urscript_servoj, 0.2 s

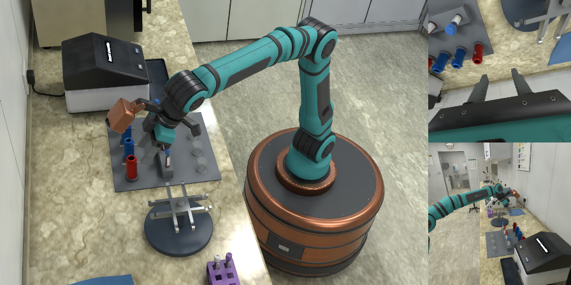R joints -27 14 72 -16 70 34, 825 324 185, 47 -5 -88, 9 100 -1, 51. Camera 1034 1314 1225, -27 -66 -70, -95 31 8
servoj([-0.4697, 0.2513, 1.2531, -0.2753, 1.2224, 0.6000])
rq_move(138)

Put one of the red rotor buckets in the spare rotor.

servoj([-0.4084, 0.2320, 1.3295, -0.2516, 1.1508, 0.5602])
rq_move(130)
